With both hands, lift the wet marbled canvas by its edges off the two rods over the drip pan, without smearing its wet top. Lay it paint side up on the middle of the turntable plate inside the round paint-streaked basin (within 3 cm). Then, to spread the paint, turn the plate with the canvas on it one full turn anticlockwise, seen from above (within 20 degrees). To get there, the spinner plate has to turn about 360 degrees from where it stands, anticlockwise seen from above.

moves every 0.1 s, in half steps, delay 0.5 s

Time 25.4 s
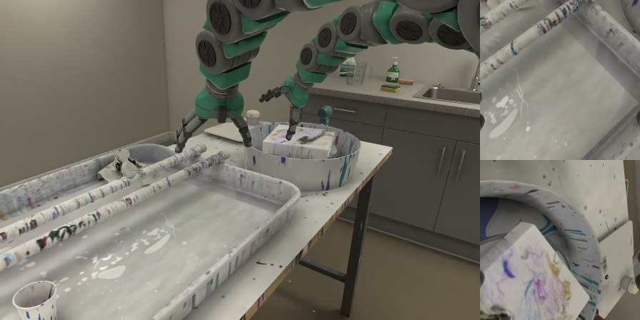C522 R530574521464579550454438564126t500425646i512574647m488574647e584499434 L486565434487587548598503521126t500575646i512426647m488426647e530484351

hold
R499504498
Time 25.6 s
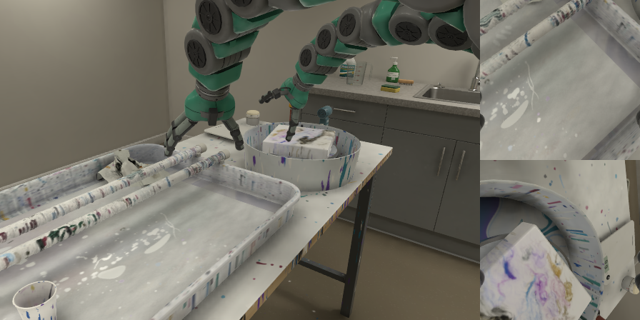C522 R530575521464579550454439564126t500425646i512574647m488574647e584499434 L481565428486587547597503523126t500575646i512426647m488426647e528484347

R493518493
R492534491
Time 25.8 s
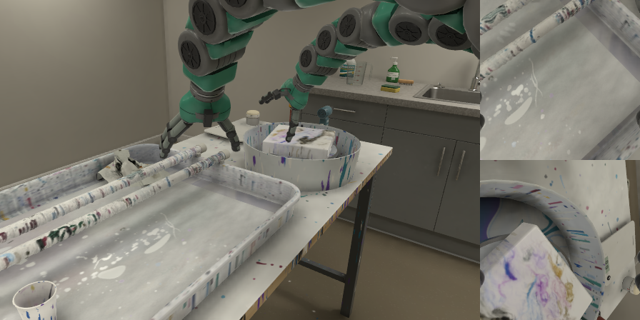C522 R530575521464579550454439564126t500425646i512574647m488574647e584499434 L480565426486587547597503523126t500575646i512426647m488426647e527484346

R497548499
R504552507
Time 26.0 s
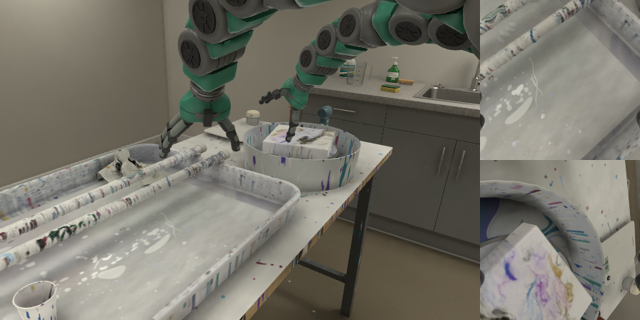C522 R530575521464579550454439564126t500425646i512574647m488574647e584499434 L480565426486587547597503523126t500575646i512426647m488426647e527484346

R504542507
R505530504
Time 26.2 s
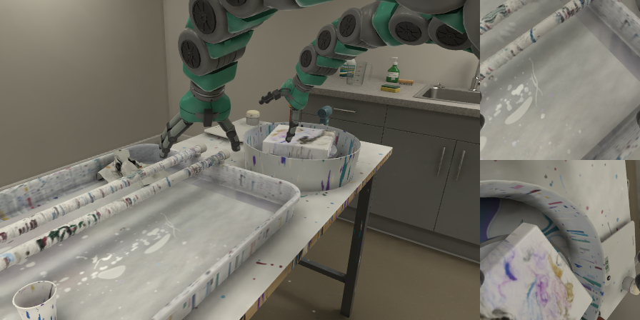C522 R530576521464579550454438564126t500425646i512574647m488574647e584499434 L480565426486587547597503523126t500575646i512426647m488426647e527484346

R506518498
R513512494502498499500
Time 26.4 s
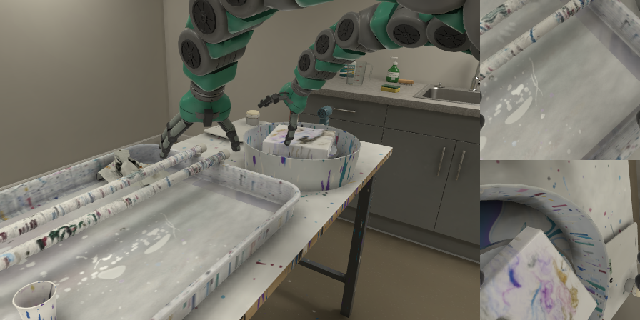C522 R529579520464579550454439564126t500425646i512574647m488574647e582501434 L480565426486587547597503523126t500575646i512426647m488426647e527484346

R526510488503494501500t500497499
R544510484503490501500
